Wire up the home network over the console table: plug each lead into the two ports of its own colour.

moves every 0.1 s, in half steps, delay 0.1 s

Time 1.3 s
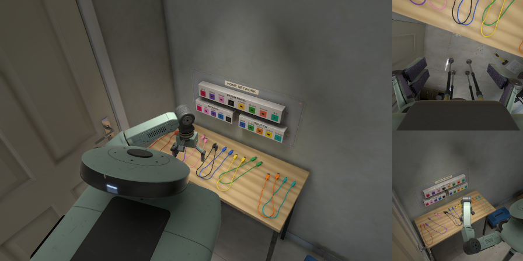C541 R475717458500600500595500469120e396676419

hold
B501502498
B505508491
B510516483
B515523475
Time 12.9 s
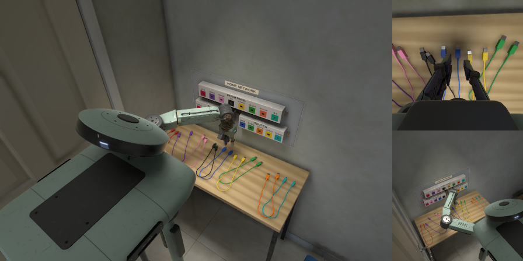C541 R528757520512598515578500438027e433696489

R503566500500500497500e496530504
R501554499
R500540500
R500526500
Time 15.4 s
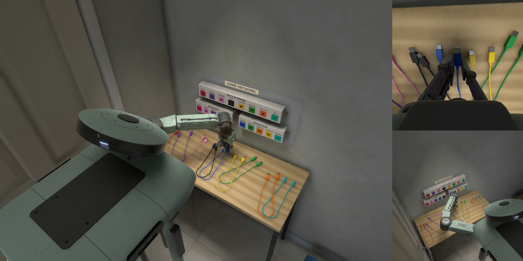C541 R527761517514598516578500437016e429695487

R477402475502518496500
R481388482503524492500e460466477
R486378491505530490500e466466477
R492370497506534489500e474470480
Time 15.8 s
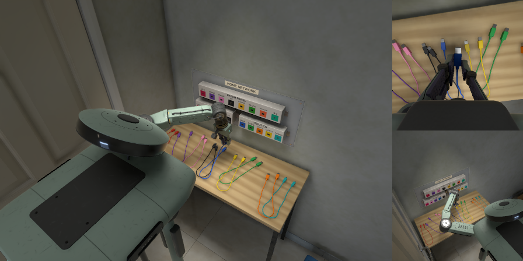C541 R522738512520596517568498427016e421687482

R494368500508534488500e480474483
R493370501509532486500e484478485
R492370500512528484500e484480485
R489368499515522478500e478484482
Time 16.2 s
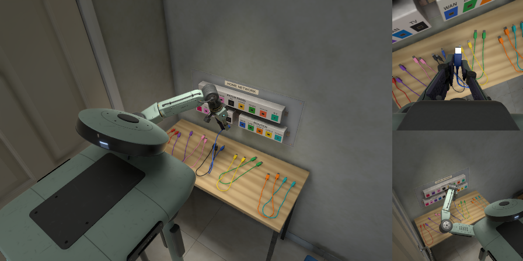C541 R520710512534593516548498412015e417682479

R485372498517514474500e471488480
R483368496516506467500e464496478
R480370496516500461500e462500478
R482372498516498461500e467502481
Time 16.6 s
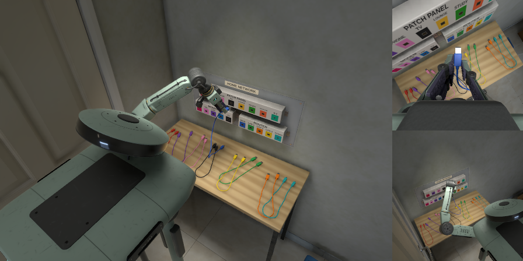C541 R517682511554581524540500408015e410680474

R485368498515498463500e478498485
R492368500515500465500e493488490
R497368500514500468500e503480492
R500368500511498471500e512474495
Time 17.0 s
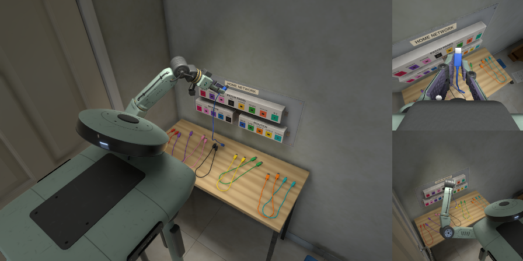C541 R514653510572561532540500409015e408677471

R501368501513498472500e520466495
R503384503511500477500e520470495
R503398503510500478500e519474497
R501428501507500483500e514482498
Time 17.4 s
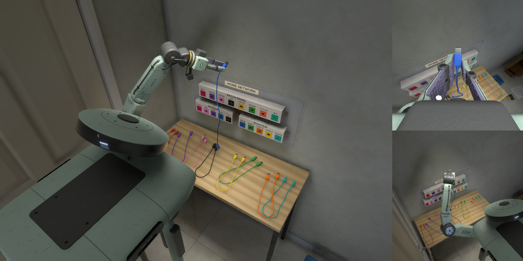C541 R514626510582544536540500409015e412670470

R501456501505500490500
R501480501
hold
hold
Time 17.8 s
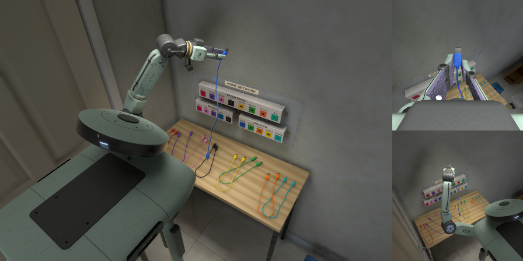C541 R514618510585538537540500409015e414669470

hold
hold
hold
hold
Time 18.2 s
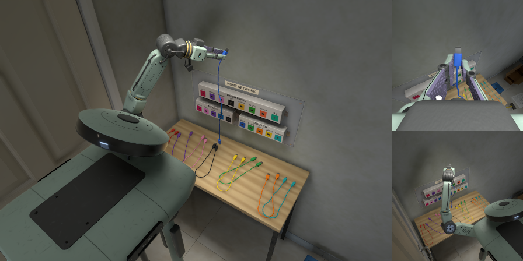C541 R514618510585538538541500409015e413669470

hold
hold
hold
hold
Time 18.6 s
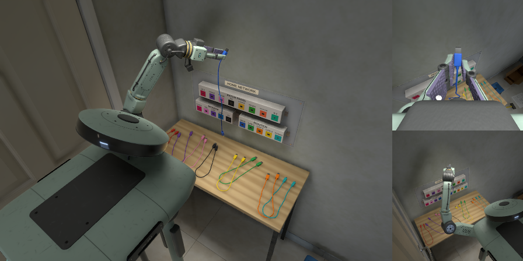C541 R514618510585538538541500409015e414669470

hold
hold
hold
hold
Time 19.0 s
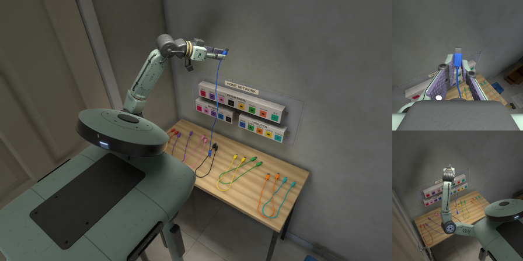C541 R514618510585538538541500409015e414669470

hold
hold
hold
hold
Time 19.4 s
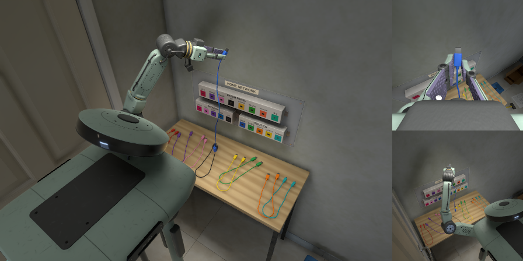C541 R514618510585538538541500409015e414669470

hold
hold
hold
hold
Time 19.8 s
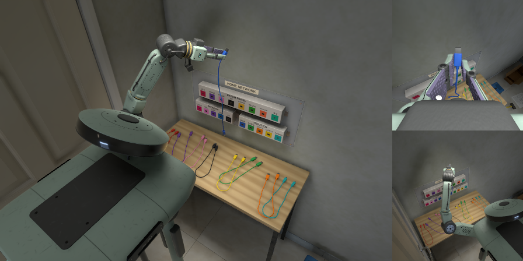C541 R514618510585538538541500409015e414669470

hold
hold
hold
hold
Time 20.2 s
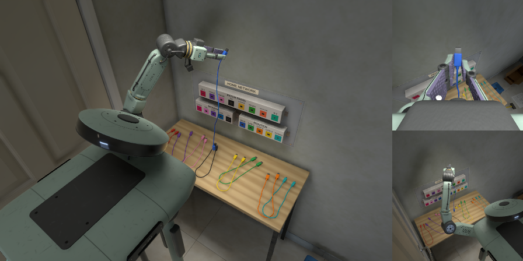C541 R514618510585538538541500409015e414669470

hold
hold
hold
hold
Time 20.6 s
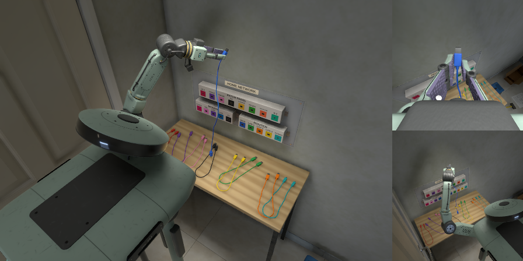C541 R514618510585538538541500409015e414669470

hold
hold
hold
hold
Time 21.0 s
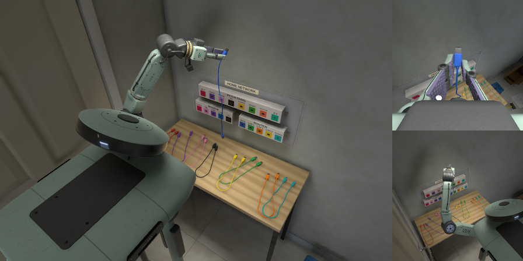C541 R514618510585538538541500409015e414669470

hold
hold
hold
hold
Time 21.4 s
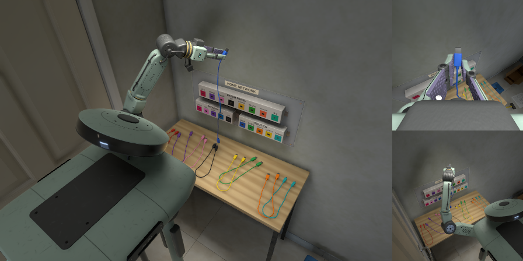C541 R514618510585538538541500409015e414669470

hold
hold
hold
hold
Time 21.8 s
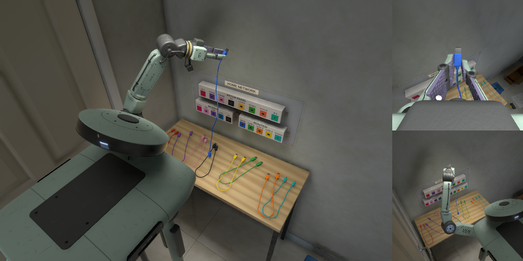C541 R514618510585538538541500409015e414669470

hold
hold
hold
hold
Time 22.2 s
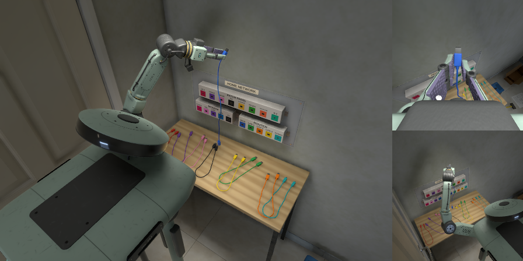C541 R514618510585538538541500409015e414669470

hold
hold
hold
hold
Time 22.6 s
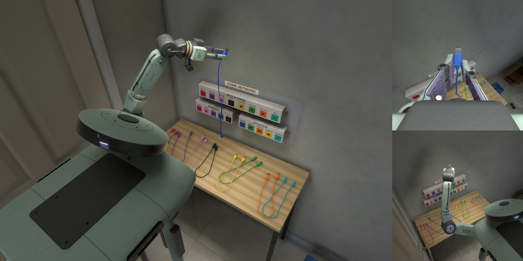C541 R514618510585538538541500409015e414669470

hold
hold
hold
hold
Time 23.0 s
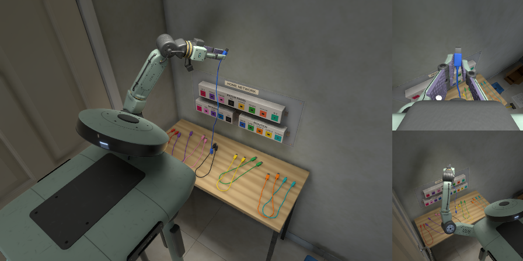C541 R514618510585538538541500409015e414669470

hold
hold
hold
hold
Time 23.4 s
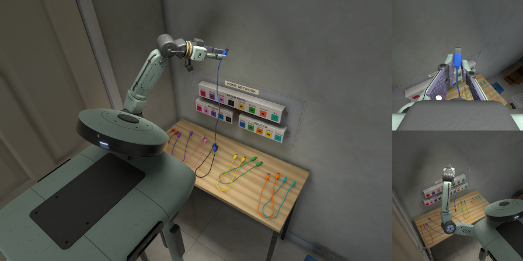C541 R514618510585538538541500409015e414669470

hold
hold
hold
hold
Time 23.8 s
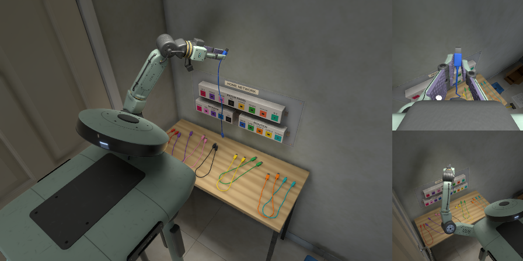C541 R514618510585538538541500409015e414669470

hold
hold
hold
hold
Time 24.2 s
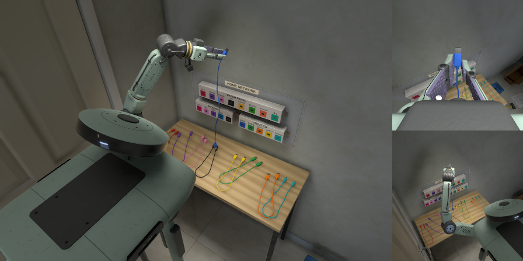C541 R514618510585538538541500409015e414669470

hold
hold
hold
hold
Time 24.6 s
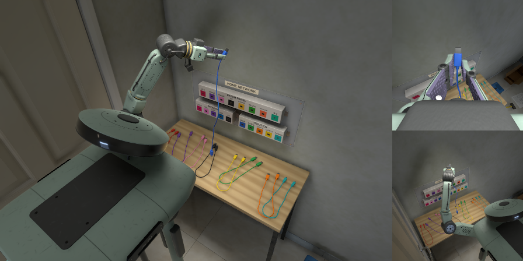C541 R514618510585538538541500409015e414669470

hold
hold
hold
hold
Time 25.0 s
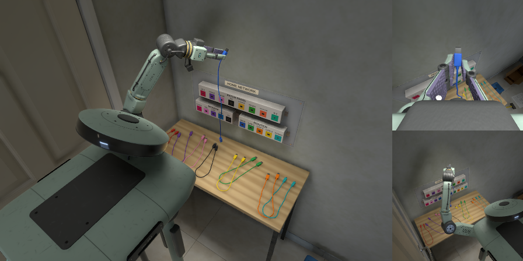C541 R514618510585538538541500409015e414669470

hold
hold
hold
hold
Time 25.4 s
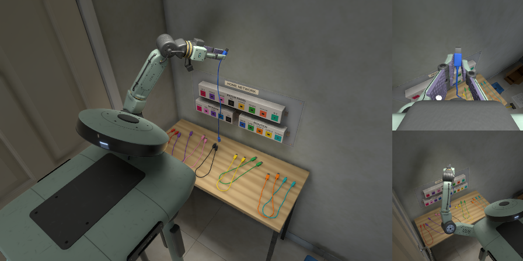C541 R514618510585538538541500409015e414669470

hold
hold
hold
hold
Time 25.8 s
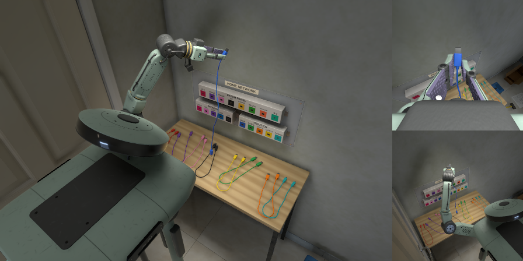C541 R514618510585538538541500409015e414669470

R506500495
R513500488499502499500
R525498477500506500500
R536500468500508500500
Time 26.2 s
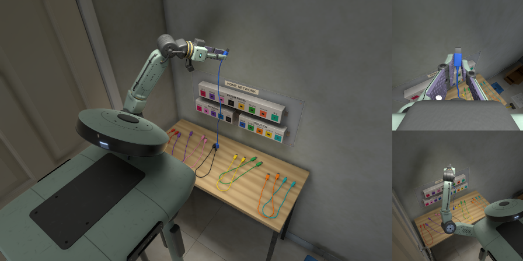C541 R516618509585538537540499408015e415669471

R546500456500510500500e530504519
R551500452501512499500e538506525
R555500448500514500500e537500518
R557500446500516500500e533494510
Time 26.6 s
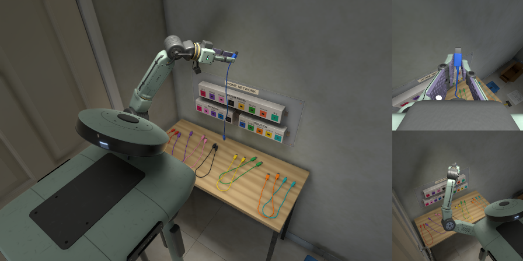C541 R526618499588537530532500405015e422669475

R558500445500516500500e542496514
R560506444500514500500e553508523
R558516445500514500500
R558526445499514499500
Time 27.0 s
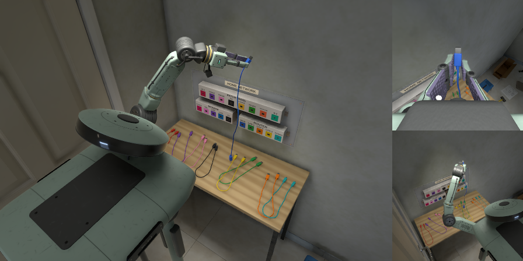C541 R537618489590538521523500403015e429669477

R554540446500514500500
R551554449500514503500
R546570456498512507500e515520514
R537580467498508513500e508514509
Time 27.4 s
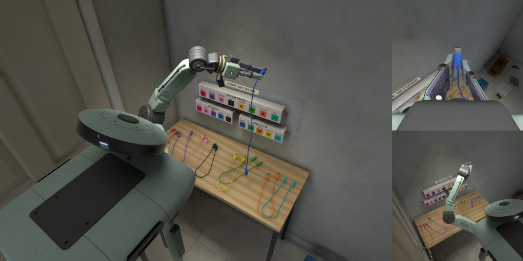C541 R551629476591539511512500401015e437673482

R516590485495498521500e498508504
R500600503493488528500e490500498
R482608522493476534500e486498496
R470612535490466536500e494502500
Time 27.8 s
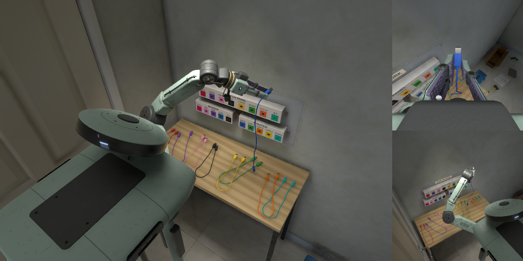C541 R554650474583554513516498401015e435675482

R464608543487460536500e500506503
R458610546481456536500e505510506
R454608547480452534500
R454602547478450533500
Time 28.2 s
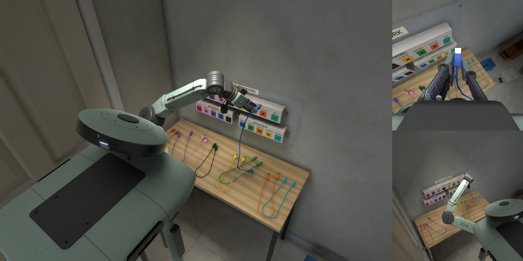C541 R545674483560575527546495411015e434677483

R451602547480450531500
R451606547480452529500e493496495
R451610547482462527500e491510502
R456610547480476526500e495526510
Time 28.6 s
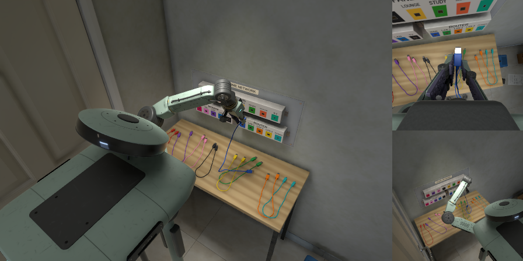C541 R535697493531590531575497434015e433677483

R466606549479488522500e498538515
R477600550481494517500e502544517
R496580549487498512500e512530513
R513562550491500508500e522516510
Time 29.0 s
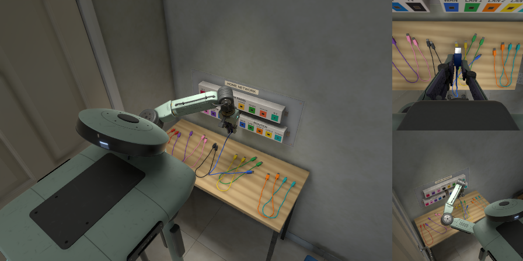C541 R528719504514597519581500442015e434685486

R524542548e528512510
R527528543e528512510
R524516530
R515510519
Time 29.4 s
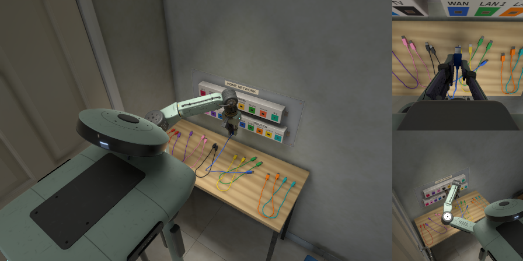C541 R533727513511598516581500442015e439687488

R507504507
hold
R500498500
hold
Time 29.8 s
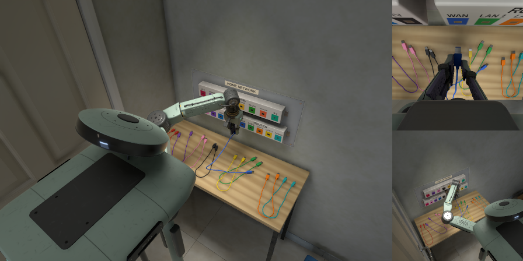C541 R535729516512598516581500441015e441688488

hold
hold
R505500506
R511500515
R517500525
